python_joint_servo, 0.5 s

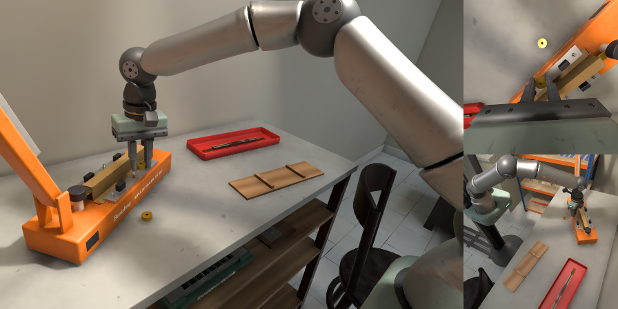R joints 2 53 34 71 -29 65 -136, 655 181 110, -1 0 -100, 18 98 0, 22. Torso joints 546. Base. Camera 107 484 465, 59 -67 -45, -70 -71 13
arm.servo_j([0.036, 0.927, 0.591, 1.237, -0.514, 1.130, -2.371])
arm.gripper.move(0.022)
torso.move(0.546)
base.move(0.000, 0.000, 0.000)

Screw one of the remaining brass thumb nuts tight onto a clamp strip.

arm.servo_j([0.008, 0.984, 0.599, 1.141, -0.534, 1.170, -2.452])
arm.gripper.move(0.000)
